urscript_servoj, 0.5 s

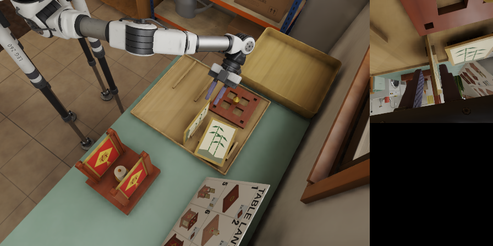R joints -25 101 -122 55 -91 113 -37, 742 332 88, 23 -73 -64, 95 30 0, 26. Torso joints 641. Base. Camera 1050 -83 875, -33 31 -89, 62 78 4
servoj([-0.4301, 1.7574, -2.1287, 0.9550, -1.5821, 1.9689, -0.6479])
rq_move(195)
set_torso([0.641])
set_base([0.000, 0.000, 0.0000])

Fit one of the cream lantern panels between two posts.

servoj([-0.3745, 1.7470, -2.1365, 1.0180, -1.5894, 1.9361, -0.6167])
set_base([0.000, 0.000, -0.0001])
